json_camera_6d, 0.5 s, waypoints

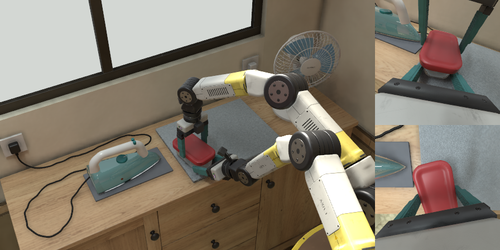R 22 83 1727, 4 76 65, 75 -45 48, 97. L 64 145 1720, -55 -3 84, 76 -44 48, 76. Camera 1266, -4 -76 -65
{"right": {"position": [0.022, 0.083, 1.727], "rotation": [-0.656, -0.470, 0.590, 0.754, -0.448, 0.481], "gripper": 0.097}, "left": {"position": [0.064, 0.145, 1.720], "rotation": [-0.354, -0.897, -0.265, 0.758, -0.441, 0.481], "gripper": 0.076}}

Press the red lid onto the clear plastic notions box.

{"right": {"position": [0.022, 0.080, 1.724], "rotation": [-0.656, -0.472, 0.589, 0.754, -0.448, 0.481], "gripper": 0.110}, "left": {"position": [0.066, 0.145, 1.717], "rotation": [-0.356, -0.896, -0.265, 0.758, -0.443, 0.479], "gripper": 0.110}}
